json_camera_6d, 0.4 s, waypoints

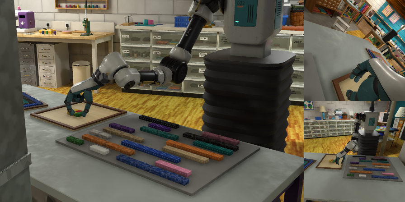R -265 40 1388, -17 93 32, -98 -18 -1, 26, tips 15 26 125, 24 67 126, 7 67 125, -10 40 66, -21 39 60. Base. Camera 1316, 0 -96 -27
{"arm": {"position": [-0.265, 0.040, 1.388], "rotation": [-0.052, 0.319, -0.946, -0.983, -0.181, -0.007], "gripper": 0.026, "thumb": [0.015, 0.026, 0.125], "index": [0.024, 0.067, 0.126], "middle": [0.007, 0.067, 0.125], "ring": [-0.010, 0.040, 0.066], "little": [-0.021, 0.039, 0.060]}, "base": [0.000, 0.000, 0.000]}

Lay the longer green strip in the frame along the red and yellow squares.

{"arm": {"position": [-0.256, 0.062, 1.309], "rotation": [0.398, 0.292, -0.870, -0.911, 0.018, -0.412], "gripper": 0.026, "thumb": [0.015, 0.026, 0.125], "index": [0.024, 0.067, 0.126], "middle": [0.007, 0.067, 0.125], "ring": [-0.010, 0.040, 0.066], "little": [-0.021, 0.039, 0.060]}, "base": [0.000, 0.000, 0.000]}
